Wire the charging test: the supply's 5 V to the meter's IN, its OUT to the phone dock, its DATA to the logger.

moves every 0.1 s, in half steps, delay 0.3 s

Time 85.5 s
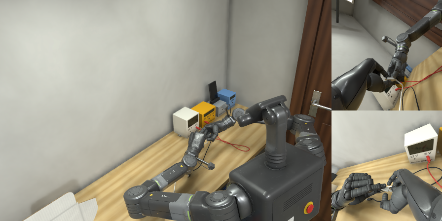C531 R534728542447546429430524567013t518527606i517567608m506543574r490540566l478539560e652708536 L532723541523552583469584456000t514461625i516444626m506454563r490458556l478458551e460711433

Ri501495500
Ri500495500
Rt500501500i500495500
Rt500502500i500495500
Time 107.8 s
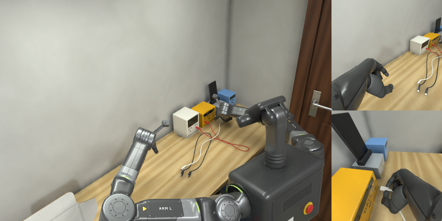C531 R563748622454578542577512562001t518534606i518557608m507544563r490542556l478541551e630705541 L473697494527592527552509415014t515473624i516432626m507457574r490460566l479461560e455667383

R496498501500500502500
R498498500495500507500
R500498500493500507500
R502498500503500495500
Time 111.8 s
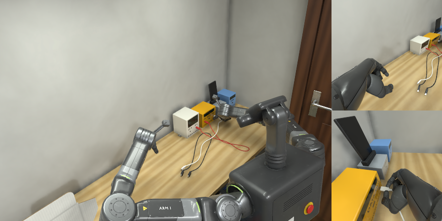C531 R561747624455577546575504567002t518534606i518557608m507545562r490543556l478541551e630705541 L473697494527592527552509415014t515473624i516432626m507457574r490460566l479461560e455666383

R502500502509494503500
R502500500500498510500
R500498498490504514500
R500496500478502514500
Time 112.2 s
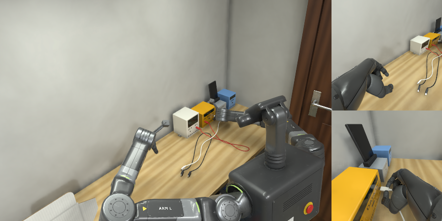C531 R561747624459574553575494566002t518534606i518557608m507545562r490543556l478541551e629707541 L473697494527592527552509415014t515473624i516432626m507457574r490460566l479461560e455666383

R500494500472496515500
R498494500471498519500
R498496500475504523500
R498498500482502523500e508496501
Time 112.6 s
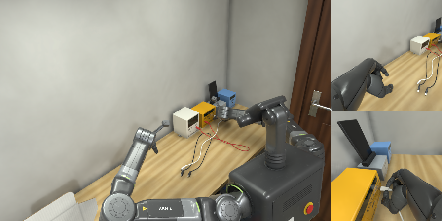C531 R561747624453576546575507565002t518534606i518557608m507545562r490543556l478541551e630707541 L473697494527592527552509415014t515473624i516432626m507457574r490460566l479461560e455666383

R500500502490496522500
R500498502496498515500
R498496500499504504500
R498494500503502491500
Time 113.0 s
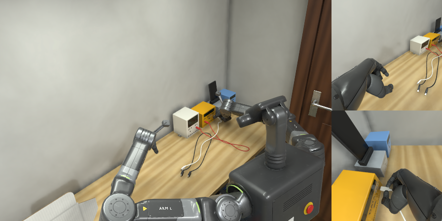C531 R561748623442574534573529562002t517534606i518557608m507545562r490543556l478541551e631706541 L473697494527592527552509415014t515473624i516432626m507457574r490460566l479461560e455666383

R496494501507494483500
R496496501515496479500
R494496501521500482500
R494496501516502489500
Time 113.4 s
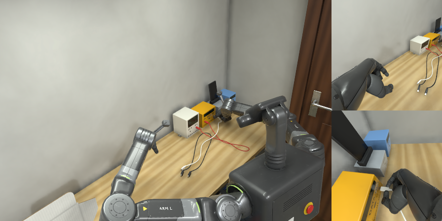C531 R561747624443575534573527563002t517534606i518557608m507545562r490543556l478541551e631705541 L473697494527592527552509415014t515473624i516432626m507457574r490460566l479461560e455667383

hold
hold
R496496501502500500500
hold
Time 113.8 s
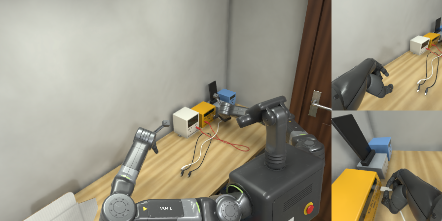C531 R561747624450575542575514565002t517534606i518557608m507545562r490543556l478541551e630706541 L473697494527592527552509415014t515473624i516432626m507457574r490460566l479461560e455667383

Rt504514493i503486491
Rt504516491i504483489
Rt504517491
R494496501496500499500
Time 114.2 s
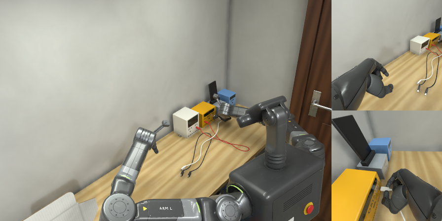C531 R561747624450575543575513565002t517534606i518557608m507545562r490543556l478541551e630706541 L473697494527592527552509415014t515473624i516432626m507457574r490460566l479461560e455667383

R492494499490502500500
R490494500488502500500
R488494500490502500500
R488494502496500501500
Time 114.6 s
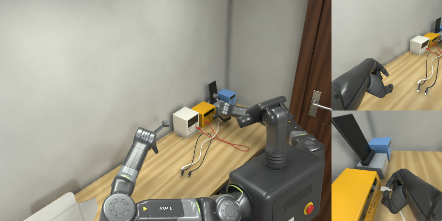C531 R561747624451576541575514564002t517534606i518557608m507545562r490543556l478541551e629706541 L473697494527592527552509415014t515473624i516432626m507457574r490460566l479461560e455667383

R488496502504498501500
R488498502514496502500
R490500502520494501500
R490500502520494501500
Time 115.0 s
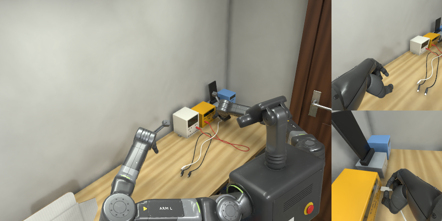C531 R560747624451578538577518562002t517535606i518557608m507545562r490543556l478541551e627705542 L474697494527592527552509415014t515473624i516432626m507457574r490460566l479461560e455667383

R489500504516494499500e504500499
R488498502502498500500
R486492502488502500500
R486492502482502501500
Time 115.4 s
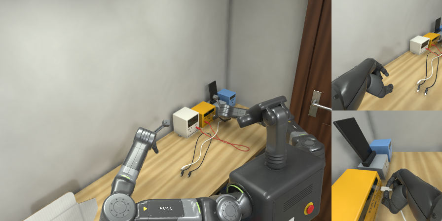C531 R560748624450573547575509566002t517535606i518557608m507545562r490543556l478541551e630707541 L474697494527592527552509415014t515473624i516432626m507457574r490460566l479461560e455667383

R485492505486500500500
R485494505496498501500
R485496505506498501500
R487498504508498501500
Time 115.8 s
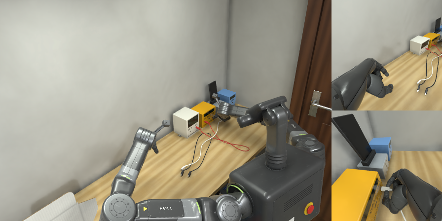C531 R560747624451577541576515563002t516535605i518557608m507545562r490543556l478541551e627705542 L474697493527592527552509415014t515473624i516432626m507457574r490460566l479461560e455667383

hold
R486496502
R488496502500498500500
Rt506516492i504483488
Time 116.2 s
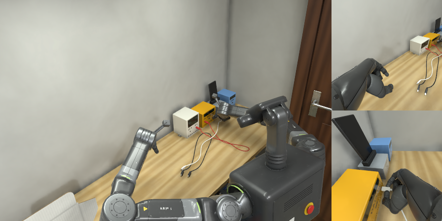C531 R560747625450575543576513564002t516535605i518557608m507545562r490543556l478541551e628705542 L474697493527592527552509415014t515473624i516432626m507457574r490460566l479461560e455667383

hold
R492496499
R496496499
R502498498
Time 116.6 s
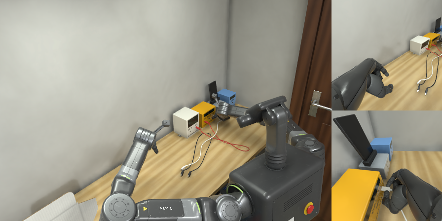C531 R559747625450575543575513564002t516535605i518557608m507545562r490543556l478541551e627705542 L474697494527592527552509415014t515473624i516432626m507457574r490460566l479461560e455667383

R504498497
R504498499
hold
Rt503513494i503487492
Rt501504498i501495497
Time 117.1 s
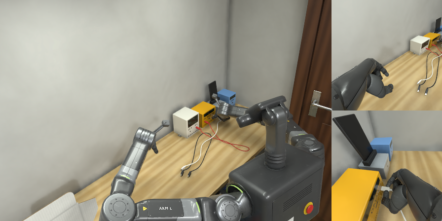C531 R559748625450575543575513565002t518535606i518557608m507545562r490543556l478541551e628706542 L473697494527592527552509415014t515473624i516432626m507457574r490460566l479461560e455667383

R500496500t500499500i500501500
R498498500
R498498500t501497501i500502500
R500492500t501497501i500502500
R502484500t500496500i499503500
R504470497t500498499
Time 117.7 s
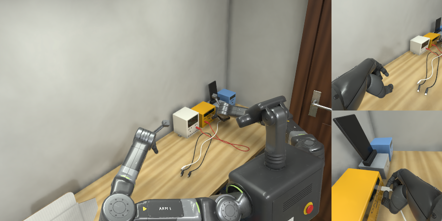C531 R559747625450575543575513565004t517533606i518559608m507545562r490543556l478541551e628706542 L473697494527592527552509415014t515473624i516432626m507457574r490460566l479461560e455667383

R507458493t500500499i500503499m500499502r500499501l500499501
R514448485t500501500m500498506r500499504l501498503
R519446480m500498507l501498505e529476501
R519458482m500499507r500499507l500499503e528478499
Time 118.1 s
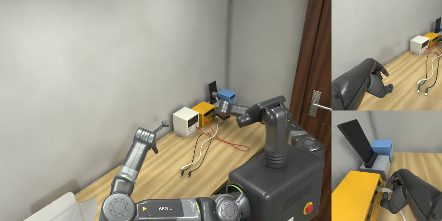C531 R560744625450575543575513565009t518530606i518562608m507545562r490543556l478541551e628705542 L473697494527592527552509415014t515473624i516432626m507457574r490460566l479461560e455667383

R514472487m499500506l500500502
R509488492r500499505l500500502
Rm500500503r500500502
Rr500500502
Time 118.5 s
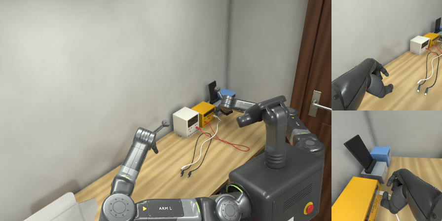C531 R563734621450575543575513565008t518531606i518563607m507543571r490541563l478539555e634700542 L473697494527592527552509415014t515473624i516432626m507457574r490460566l479461560e455666383

Rl500500502
R499496496
R492492477500494498500
R482488452500486498500l501500501
R471484426499480496500
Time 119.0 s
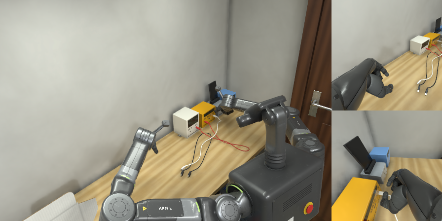C531 R563734621450575542575513565008t518531606i518564607m507543574r490540566l478539558e635700542 L473697494527592527552509415014t515473624i516432626m507457574r490460566l479461560e455666383

R460484410497474494500
R452484401497468492500e512490500
R450488401497464492500e506490501
R448490401499462492500e500492500
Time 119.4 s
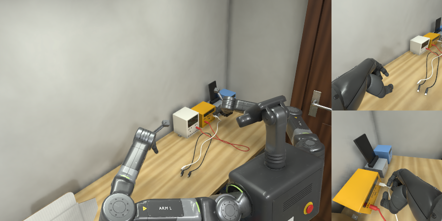C531 R558731610447577537568512572008t518531606i518564607m507543574r490540566l479539559e638700542 L473697494527592527552509415014t515473624i516432626m507457574r490460566l479461560e455666383

R449490403499462492500e492494501
R449492405499462492500e486496502
R449496407498462490500e482498503
R450496413499460492500e480496503
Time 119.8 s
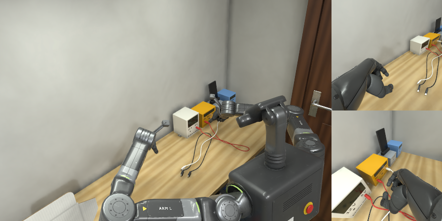C531 R547729589444580522548510587008t518531606i518564607m507543574r490540566l479539559e639698542 L473697494527592527552509415014t515473624i516432626m507457574r490460566l479461560e455666383

R451498417501460492500e478496504
R454500421501460492500e476498502
R454498423503462491500e474496502
R459502426503462493500e474498502
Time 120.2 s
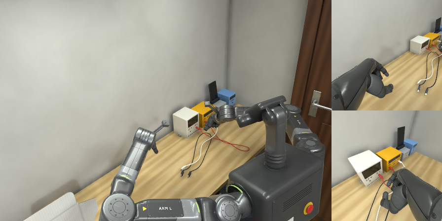C531 R536729568446584505520507598008t518531606i518564607m507543574r490540566l479539559e635697542 L473697494527592527552509415014t515473624i516432626m507457574r490460566l479461560e455667383

R459504430503462493500e474500502
R460506434503460493500e474500501
R463506437505460493500
R465508439505460493500
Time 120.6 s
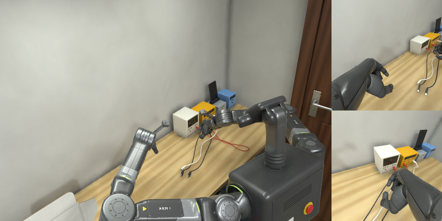C531 R526730552452587492493505600008t518531606i518564607m507543574r490540566l479539559e629697543 L473697494527592527552509415014t515473624i516432626m507457574r490460566l479461560e455667383

R466510443505462493500
R468512447505462495500
R471514450506462497500
R474518454506462497500e480502499
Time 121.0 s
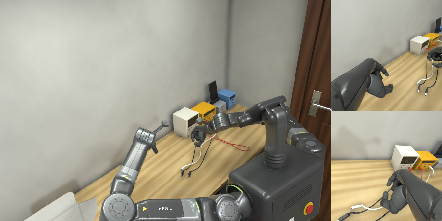C531 R519732540459590484468503595008t518531606i518564607m507543574r490540566l479539559e625697543 L473697494527592527552509415014t515473624i516432626m507457574r490460566l479461560e455666383

R474522456506462497500e480502499
R477526461504460497500
R482534467504464497500
R488540476502474500500
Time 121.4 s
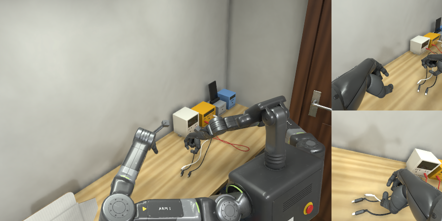C531 R513736530468592477444501583008t518531606i518564607m507543574r490540566l479539559e620698542 L473697494527592527552509415014t515473624i516432626m507457574r490460566l479461560e455666383

R493542485500486502500
R499526494
R502508498
R502498500500500500500
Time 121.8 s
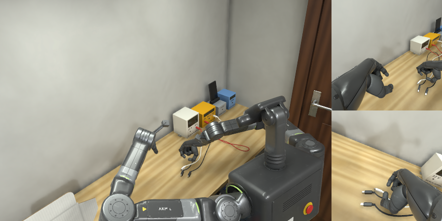C531 R509745523475593473426500567008t518531606i518564607m507543574r490540566l479539559e616702542 L473697493527592527552509415014t515473624i516432626m507457574r490460566l479461560e455667383

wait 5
R504498501
hold
hold
hold
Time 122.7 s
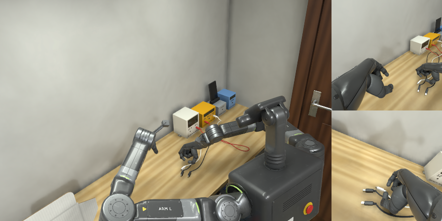C531 R509746523475593472426500567008t518531606i518564607m507543574r490540566l479539559e617703542 L473697494527592527552509415014t515473624i516432626m507457574r490460566l479461560e455667383

R496512503
R491528506
R489536506
R490532504e491512495
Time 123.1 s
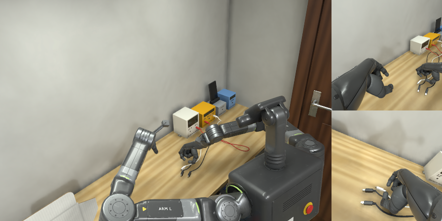C531 R509746523475593472426500567008t518531606i518564607m507543574r490540566l479539559e617703542 L473697494527592527552509415014t515473624i516432626m507457574r490460566l479461560e455667383

R496526503
R500516502
R502508500
R502502500
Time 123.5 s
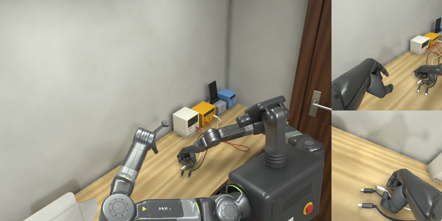C531 R507754524475593472426500567008t518531606i518564607m507543574r490540566l479539559e615706541 L473697494527592527552509415014t515473624i516432626m507457574r490460566l479461560e455667383

R502500500
Rt500503500i500498500
Rt499505500i500496500
Ri500496500
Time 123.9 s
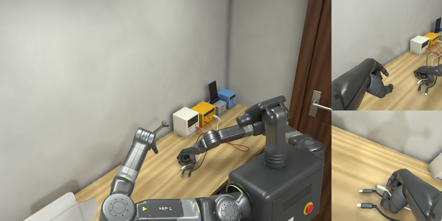C531 R506756525475593472426500567008t518531606i518564607m507543574r490540566l479539559e614707540 L473697494527592527552509415014t515473624i516432626m507457574r490460566l479461560e455666383

Ri500495500
Ri501495500
Ri501495500
Rt500502500i500495500
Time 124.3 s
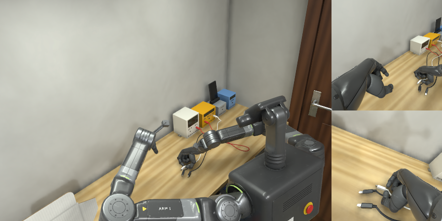C531 R506756525475593472426500567002t518534606i518560608m507543574r490540566l479539559e614707540 L473697493527592527552509415014t515473624i516432626m507457574r490460566l479461560e455666383

Rt500503500i500495500
Rt500503500i499500500
Rt500499500i500499500
Rt501502498i501496498m500500499r500500499
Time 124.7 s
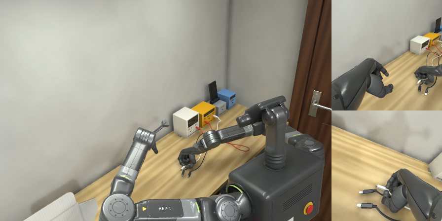C531 R506756525475593472426500567000t517536606i519554608m507543574r490540566l479539559e614707540 L473697493527592527552509415014t515473624i516432626m507457574r490460566l479461560e455666383

Rt500505497i501493497m500500497r500500497l500500498
Rt501507496i502492496
Rm500500497r500500497l501500497
Ri501493496m500500497r500500497
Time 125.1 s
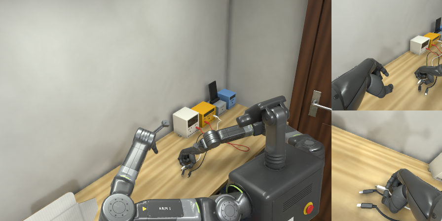C531 R506756525475593472426500567000t518536606i519553608m507543574r490540566l479539559e614707540 L473697494527592527552509415014t515473624i516432626m507457574r490460566l479461560e455666383

Rt500508497m500500497r500500497l501501498
Rm500500497r500500497l500500498
Rm500500497r500500497l500500498
hold
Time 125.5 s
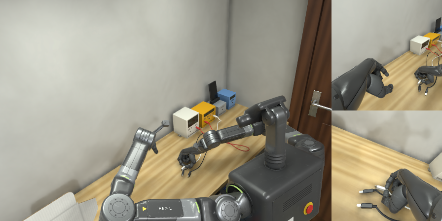C531 R506756525475593472426500567000t518536606i519552608m507543569r490540562l479539556e614707540 L473697493527592527552509415014t515473624i516432626m507457574r490460566l479461560e455666383

R502496500t501508496m500500497r500501497l500501498
R504472501500502500500
R509444503498506502500
R520422509497514505500m500501498r500501498l500501499
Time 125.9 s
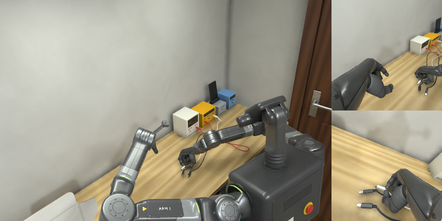C531 R507755525475593472426500567000t517536606i519552608m507543566r490540559l479540554e614707540 L473697493527592527552509415014t515473624i516432626m507457574r490460566l479461560e455666383

R531418515491522508500e532468509
R536432520484522515500e550482508
R538454522479518522500m500501499r499501499l500501499e563502503
R540470521476516524500
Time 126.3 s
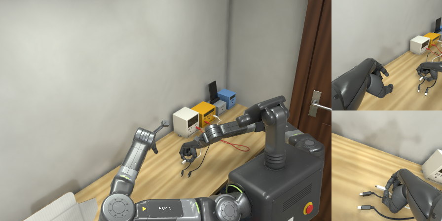C531 R509744526471592473431500572000t518536606i519553608m507544564r490541557l478541552e616704541 L473697494528592527552509415014t515473624i516432626m507457574r490460566l479461560e455666383

R543472523476516526500
R547478526477514528500
R554482529479514530500
R563486536479514530500
